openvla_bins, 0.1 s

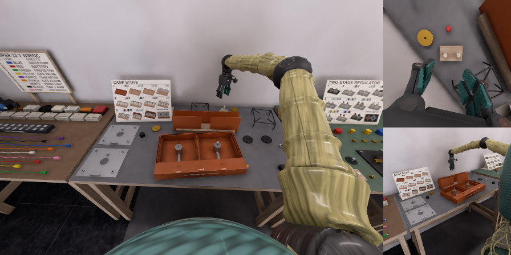R 237 -252 1057, 0 73 68, -80 41 -44, 64. Base. Head -18 43. Camera 693, 0 -74 -68

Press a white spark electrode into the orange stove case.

129 129 128 128 133 133 147 128 128 128 128 128
